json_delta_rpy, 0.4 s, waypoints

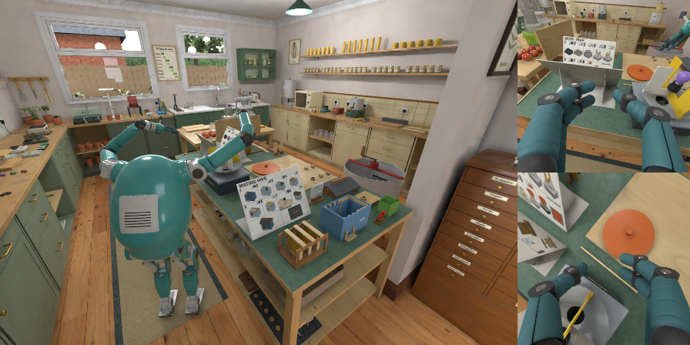R 524 -542 317, 45 -13 -88, -35 -94 -4, 45, tips 0 -32 146, 12 30 146, -12 30 146. L 537 -1 389, 57 -74 -36, -79 -61 0, 25, tips 0 21 146, 12 -20 147, -12 -20 147. Base. Camera -1083 -510 792, 90 -6 -43, -7 -100 -1

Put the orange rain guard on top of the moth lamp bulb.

{"right": {"position": {"x": 47.3, "y": -88.9, "z": -118.1}, "rotation": {"roll": -4.6, "pitch": -8.2, "yaw": 5.5}, "thumb": {"thumb_x": 0.0, "thumb_y": 0.2, "thumb_z": -0.7}, "index": {"index_x": 0.0, "index_y": 0.5, "index_z": 0.2}, "middle": {"middle_x": 0.0, "middle_y": 0.5, "middle_z": 0.7}}, "left": {"position": {"x": 0.2, "y": 0.1, "z": -0.2}, "thumb": {"thumb_x": 0.0, "thumb_y": 0.3, "thumb_z": -0.5}, "index": {"index_x": 0.0, "index_y": 0.0, "index_z": -0.2}, "middle": {"middle_x": 0.0, "middle_y": -0.5, "middle_z": -0.1}}}
